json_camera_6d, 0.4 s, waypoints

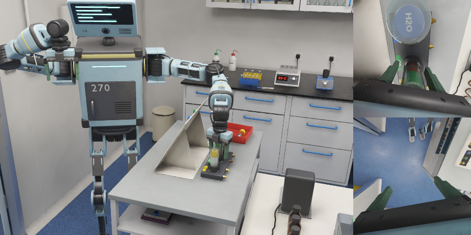R -491 -175 1572, -1 93 36, 99 -4 13, 110. L 197 172 1711, -1 93 37, 83 22 -51, 66. Base. Camera 840, 1 -93 -36
{"right": {"position": [-0.491, -0.175, 1.572], "rotation": [-0.140, -0.360, 0.922, 0.990, -0.041, 0.135], "gripper": 0.110}, "left": {"position": [0.197, 0.172, 1.711], "rotation": [0.558, -0.302, 0.773, 0.830, 0.216, -0.514], "gripper": 0.066}, "base": [0.000, 0.000, 0.000]}

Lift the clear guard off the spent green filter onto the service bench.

{"right": {"position": [-0.491, -0.175, 1.572], "rotation": [-0.140, -0.355, 0.924, 0.990, -0.036, 0.136], "gripper": 0.110}, "left": {"position": [0.196, 0.164, 1.708], "rotation": [0.754, -0.233, 0.614, 0.656, 0.287, -0.697], "gripper": 0.066}, "base": [-0.001, 0.000, 0.001]}
